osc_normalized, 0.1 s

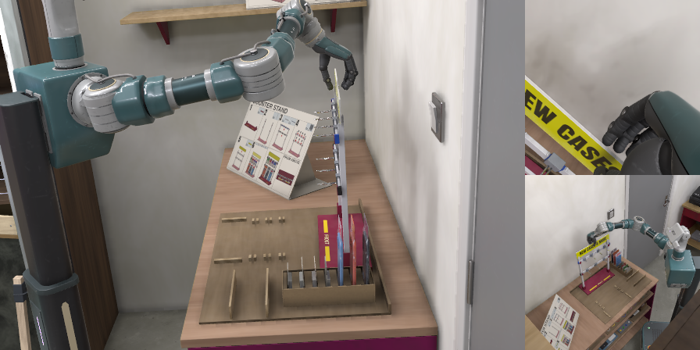R 673 -261 481, 2 2 -100, 84 -55 1, 22, tips 15 28 125, 21 65 125, 4 65 125, -12 66 122, -28 68 109. Base. Camera -526 -1498 903, 56 75 -36, 78 -62 -8

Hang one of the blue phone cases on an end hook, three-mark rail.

[-0.028, 0.019, 0.063, 0.000, 0.000, 0.000, 0.54, 0.000, 0.000, 0.000, 0.000, 0.000, 0.000, 0.000, 0.000, 0.000, 0.000, 0.000, 0.000, 0.000, 0.000, 0.000, 0.000, 0.000, 0.000]
